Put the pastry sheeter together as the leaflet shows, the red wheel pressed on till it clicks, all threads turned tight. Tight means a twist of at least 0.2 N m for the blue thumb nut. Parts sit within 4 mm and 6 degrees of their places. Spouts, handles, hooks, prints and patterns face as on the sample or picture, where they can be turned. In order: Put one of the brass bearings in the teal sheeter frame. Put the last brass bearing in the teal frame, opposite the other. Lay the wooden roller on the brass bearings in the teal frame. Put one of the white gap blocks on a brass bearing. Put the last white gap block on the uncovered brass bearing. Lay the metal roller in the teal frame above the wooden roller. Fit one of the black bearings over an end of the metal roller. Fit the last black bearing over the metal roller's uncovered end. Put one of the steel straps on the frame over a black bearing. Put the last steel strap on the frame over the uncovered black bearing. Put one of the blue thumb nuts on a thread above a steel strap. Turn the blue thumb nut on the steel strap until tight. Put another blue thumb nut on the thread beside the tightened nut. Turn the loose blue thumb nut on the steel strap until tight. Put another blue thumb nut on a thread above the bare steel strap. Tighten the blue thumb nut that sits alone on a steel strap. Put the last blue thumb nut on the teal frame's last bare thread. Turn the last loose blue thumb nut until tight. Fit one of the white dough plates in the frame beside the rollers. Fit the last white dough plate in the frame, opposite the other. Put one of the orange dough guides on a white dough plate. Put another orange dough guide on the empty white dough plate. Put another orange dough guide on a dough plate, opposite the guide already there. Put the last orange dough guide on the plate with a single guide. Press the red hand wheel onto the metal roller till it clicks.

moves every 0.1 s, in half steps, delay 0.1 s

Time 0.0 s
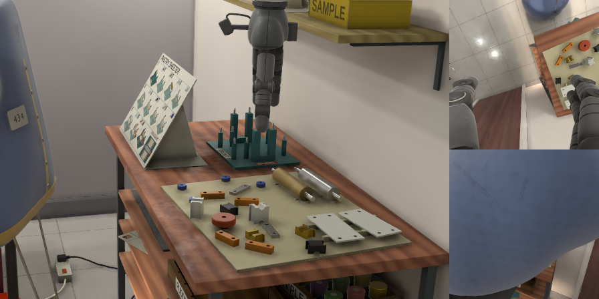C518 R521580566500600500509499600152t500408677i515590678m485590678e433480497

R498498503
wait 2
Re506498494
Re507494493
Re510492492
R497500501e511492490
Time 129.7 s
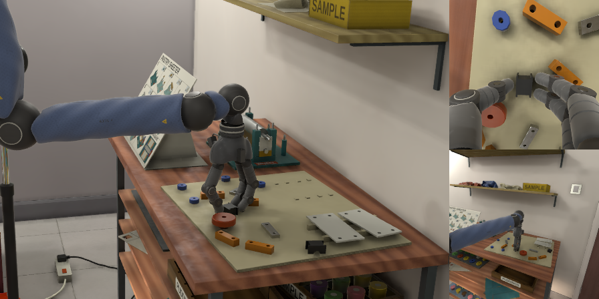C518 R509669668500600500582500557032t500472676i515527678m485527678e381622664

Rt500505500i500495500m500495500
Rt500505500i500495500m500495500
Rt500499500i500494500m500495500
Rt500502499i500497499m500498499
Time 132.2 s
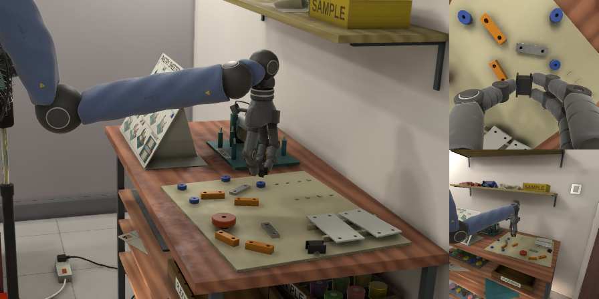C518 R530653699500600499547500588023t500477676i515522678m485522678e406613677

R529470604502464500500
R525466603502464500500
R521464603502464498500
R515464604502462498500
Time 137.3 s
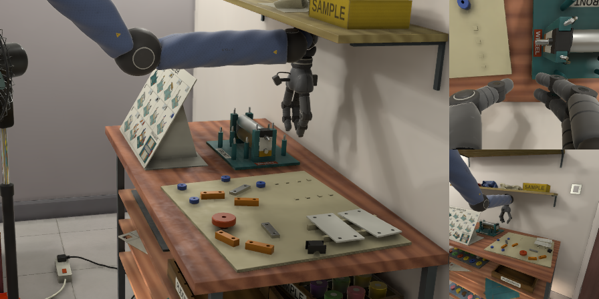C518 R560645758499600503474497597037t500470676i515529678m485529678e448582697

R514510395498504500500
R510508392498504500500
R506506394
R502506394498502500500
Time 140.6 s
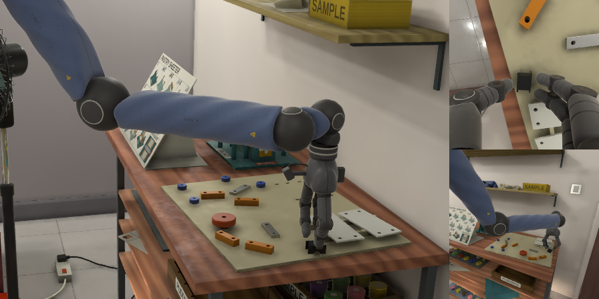C518 R556666617499600500490500599037t500470676i515529678m485529678e436600638

R498516500
R496508500
hold
hold
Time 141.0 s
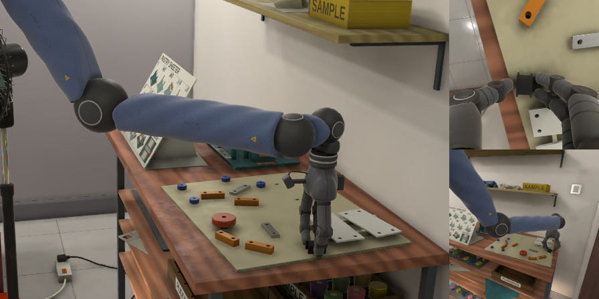C518 R557670617499600500489500599037t500470676i515529678m485529678e435600635

Rt500504500i500496500m500496500
Rt500505500i500495500m500495500
Ri500495500m500495500
Rt500505500i500495500m500495500
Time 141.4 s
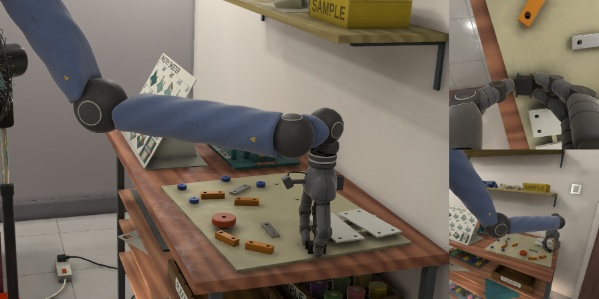C518 R556670617499600500489500599031t500473676i515526678m485526678e435600635

Rt500505500i500495500m500495500
Rt500501500i500495500m500495500
Rt500502499i500498499m500498499
Rt500507497i500496498m500496498
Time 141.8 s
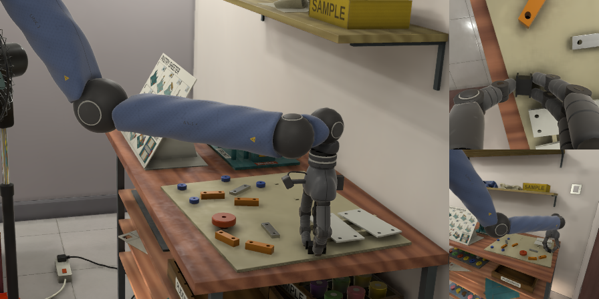C518 R556670617499600500489500599025t500475677i515522679m485522679e435600635

Rt500512496i500493497m500494497
Rm500493497
Ri500492498m500492498
hold
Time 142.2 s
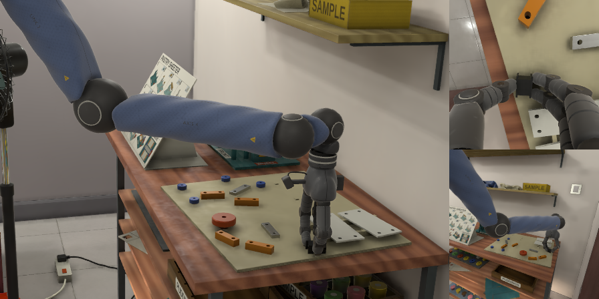C518 R556670617499600500489500599023t500477676i515522678m485522678e435600635

hold
R498484502i500492497
R498470504500502500500
R492462513500510500500
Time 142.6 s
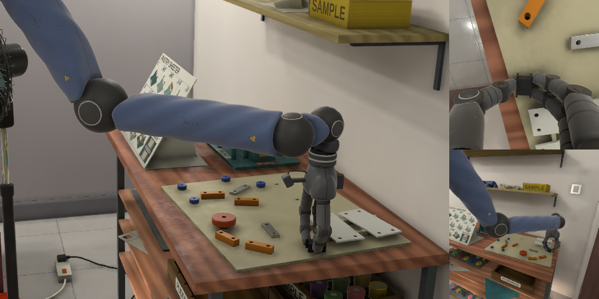C518 R556668617499600500490500599023t500477676i515522678m485522678e435600636

R487462527500518500500
R481462546498526500500
R475462562498534500500
R470472573500536500500
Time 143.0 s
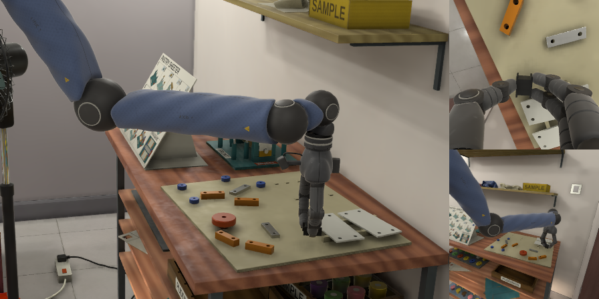C518 R554660625500600500505500600023t500477676i515522678m485522678e433602646

R469482581500538500500
R466490587500538500500
R464494589500538500500
R464496591500538500500
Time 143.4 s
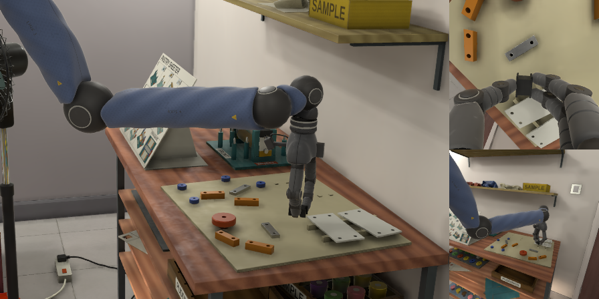C518 R547657642500600500533500594023t500477676i515522678m485522678e425607658

R464496591502536500500
R464496591502536498500
R462494590500538498500
R462492590500538500500
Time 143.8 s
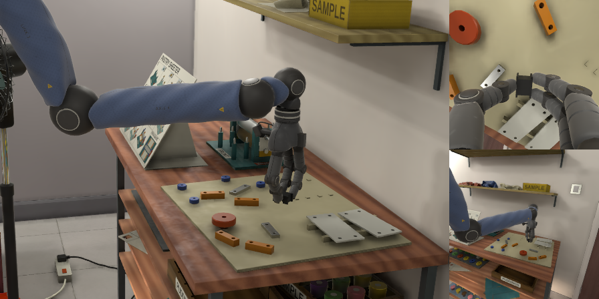C518 R540657662501600500558500582023t500477676i515522678m485522678e415611665

R464490591502538500500
R466492593502538500500
R466492593502538500500e477504524
R466490591502536498500e479502524
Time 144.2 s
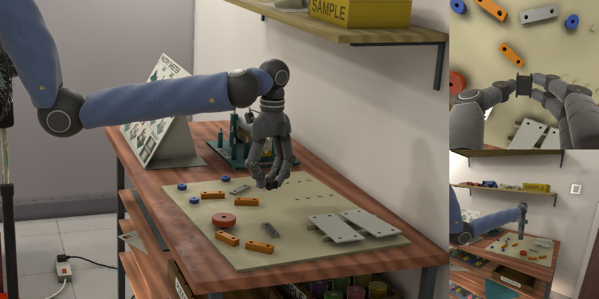C518 R533656682500600499579500562023t500477676i515522678m485522678e407614669

R466488591502536498500e482502520
R466488589502538500500e486502515
R468488591502538500500
R470488591502538500500
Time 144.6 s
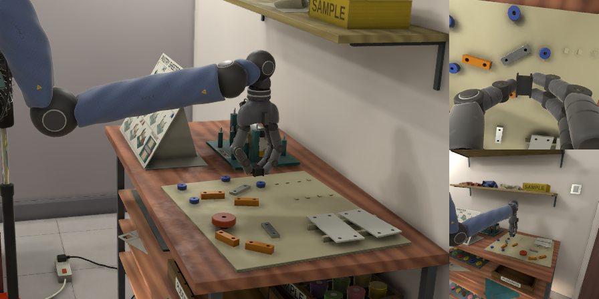C518 R526654701501600500593499537023t500477676i515522678m485522678e402615673

R470488589502538500500
R470486589502536500500
R472486589502536500500
R474486592502538500500
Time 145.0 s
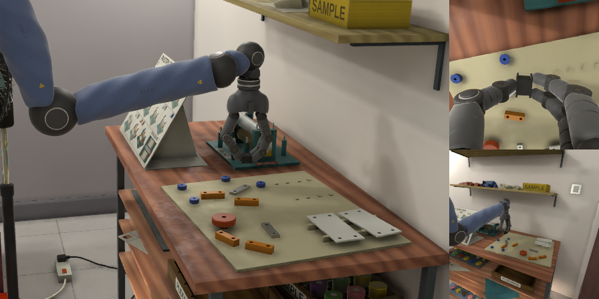C518 R520652721501600500599499510023t500477676i515522678m485522678e401615675

R476486590502538500500
R478484590502538498500
R482484589502538498500
R484484589502538500500
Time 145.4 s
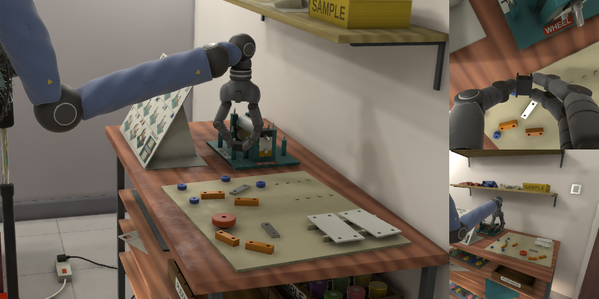C518 R516650741501600500598499482023t500477676i515522678m485522678e403614678

R484486589502536500500
R486484591502536500500
R490484587502538500500
R494482588502538498500
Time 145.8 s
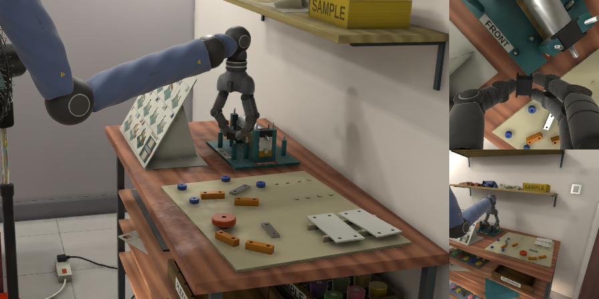C518 R513647760501600500589499455023t500477676i515522678m485522678e408611684

R497484586500538498500
R502484587500536500500
R507484585502536500500
R513484586502538500500
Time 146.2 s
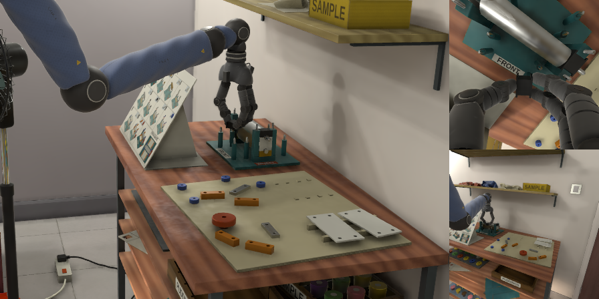C518 R514645779501600499573499432023t500477676i515522678m485522678e416605693

R517486582502538498500
R522486577500534498500
R523486569500530498500
R523486565502528500500
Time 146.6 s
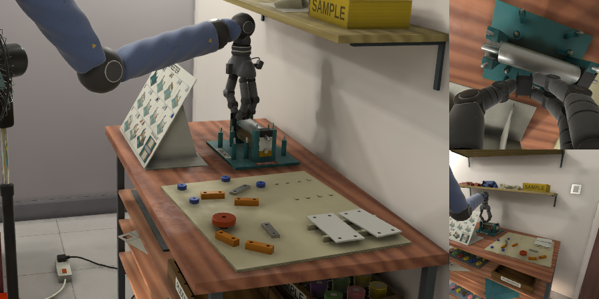C518 R518643796500600498553498415023t500477676i515522678m485522678e424595706

R519490562502526500500
R510494557502522498500
R500496552502516498500
R491498541502510498500
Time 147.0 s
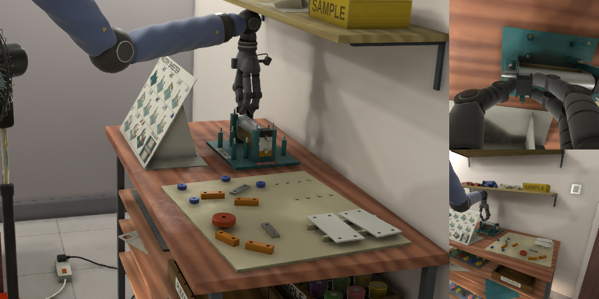C518 R522642810499600499536499407023t500477676i515522678m485522678e429584719

R489500531
R490500517
hold
hold
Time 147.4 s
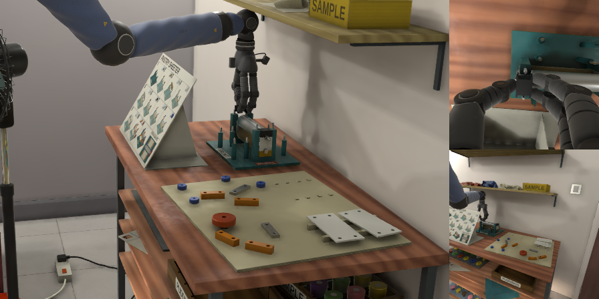C518 R521643816500600500534500406023t500477676i515522678m485522678e428581725

hold
R496500500500502500500
R496504500
R498506500498500500500
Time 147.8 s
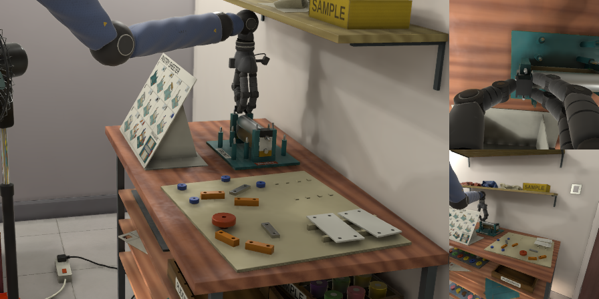C518 R521643816500600500533500406023t500477676i515522678m485522678e428581725

R498506498
R498506498
R496506500m500491497
R496504500
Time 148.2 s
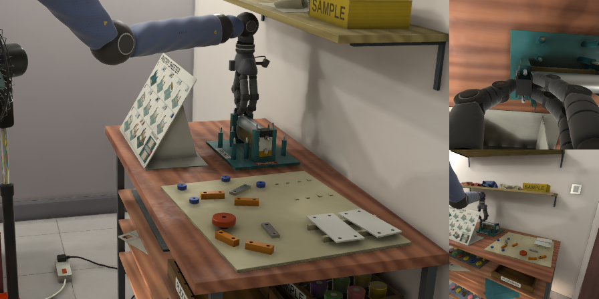C518 R521645816500600499533499406023t500477676i515522678m485522678e428580725

hold
hold
R498500500
R498496500t500507498i500495499m500494499
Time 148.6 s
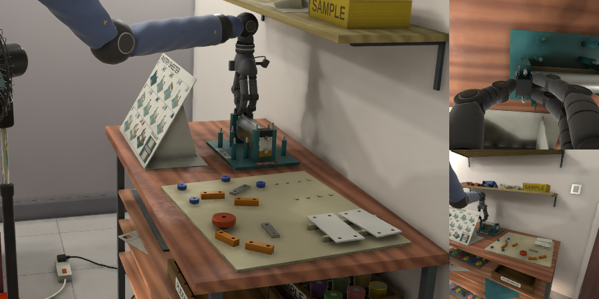C518 R521645816500600498533499406023t500477676i515522678m485522677e428580725

Rt500502499i500498499m500498499
Rt500499500i500501500m500501500
Rt500498500i500502500m500502500
Rt500497500i500503500m500503500
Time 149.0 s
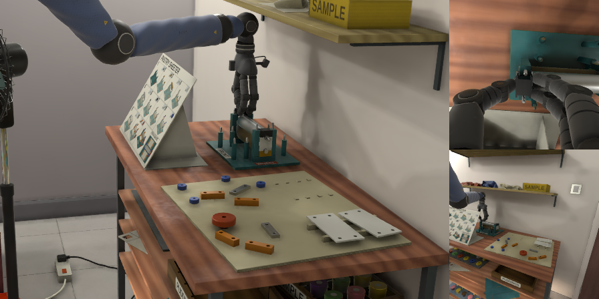C518 R521645816500600499533499406025t500475676i515523678m485522677e428580725

Rt500497500i500504500m500504500
hold
Rm500504501
hold
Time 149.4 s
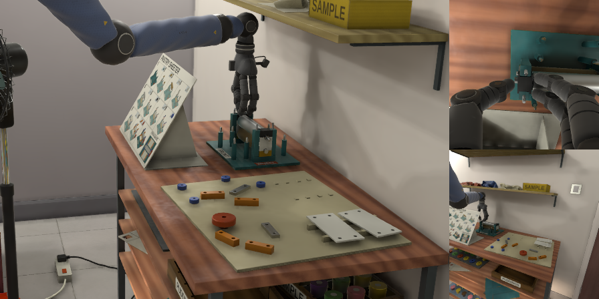C518 R521645816500600499533499406032t500472677i515527678m485526677e428580725

Rm500503501
Rm500503501
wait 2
R498490498
R496484498m500503501
R496482500t500499500m500501500
R496484500
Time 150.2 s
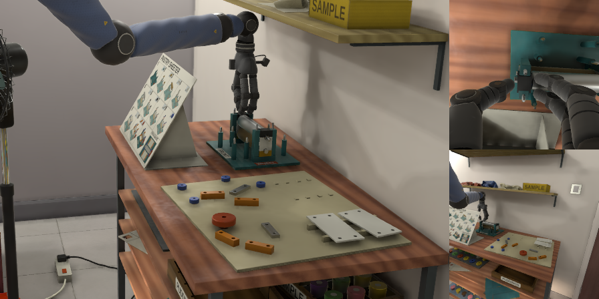C518 R521644816500600499533499406033t500472677i515527678m485528678e428581725

R498488500t500499500i500501500m500499500
hold
hold
Rt500499500m500501500
